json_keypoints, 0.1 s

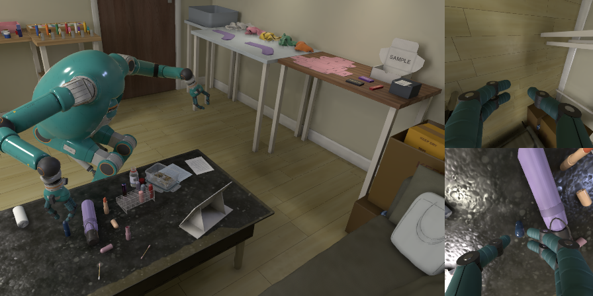R 207 -640 511, 1 3 -100, 99 16 2, 27, tips 0 -23 145, 12 22 146, -12 21 146. L 560 414 575, 47 19 -86, 67 56 48, 27, tips 0 23 145, 12 -21 146, -12 -21 146. Base. Camera 895 -1522 1438, -9 85 -51, 99 14 6
{"right": {"points": [205.4, -643.3, 631.3, 183.7, -643.6, 510.9, 230.0, -636.2, 511.7], "thumb": [0.0, -22.6, 145.5], "index": [11.5, 21.5, 146.1], "middle": [-11.5, 21.4, 146.3]}, "left": {"points": [503.8, 391.1, 678.5, 575.7, 426.8, 586.2, 544.0, 400.3, 563.4], "thumb": [0.0, 22.9, 145.5], "index": [11.5, -21.4, 146.1], "middle": [-11.5, -21.4, 146.1]}, "base": [0.0, 0.0, 0.000]}

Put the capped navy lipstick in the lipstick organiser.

{"right": {"points": [204.8, -643.1, 628.2, 183.2, -643.7, 507.8, 229.5, -636.3, 508.6], "thumb": [0.0, -21.8, 145.4], "index": [11.5, 21.6, 146.0], "middle": [-11.5, 21.5, 146.2]}, "left": {"points": [503.8, 391.1, 678.5, 575.9, 427.0, 586.4, 543.8, 400.2, 563.2], "thumb": [0.0, 23.6, 144.9], "index": [11.5, -21.7, 146.2], "middle": [-11.5, -21.7, 146.2]}, "base": [0.1, 0.0, 0.000]}
